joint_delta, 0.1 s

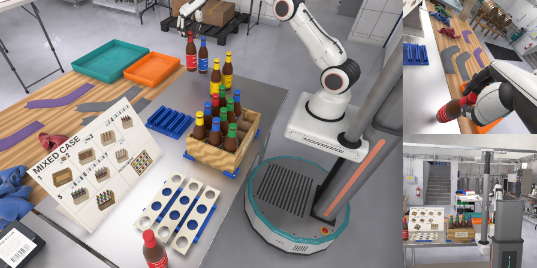R joints 17 50 41 9 86 -92, 819 -91 280, 0 0 -100, 71 71 0, 20, tips 22 48 176, 34 88 178, 9 90 177, -14 60 80, -31 59 73. Torso joints 521. Base. Camera 137 1034 859, 34 -61 -71, -88 -48 0

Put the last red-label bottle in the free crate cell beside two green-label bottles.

R499496486490518504485t503529488i497484494m500486494r499500500l501500501 B500500500
